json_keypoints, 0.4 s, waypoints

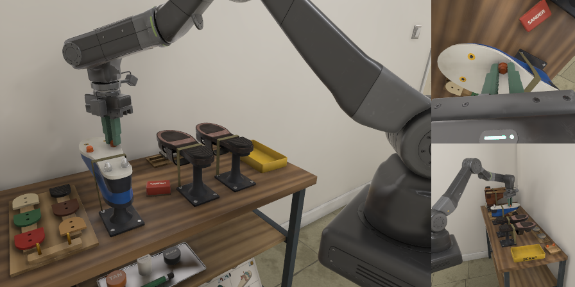R 692 261 174, 0 0 -100, -94 -34 0, 14. Base. Camera 7 589 452, 64 -67 -37, -72 -69 1
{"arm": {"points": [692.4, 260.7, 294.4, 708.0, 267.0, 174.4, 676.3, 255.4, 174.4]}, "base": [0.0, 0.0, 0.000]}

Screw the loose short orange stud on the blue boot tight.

{"arm": {"points": [692.4, 260.0, 294.3, 704.5, 252.7, 174.3, 679.8, 267.7, 174.4]}, "base": [-0.1, -0.1, 0.000]}
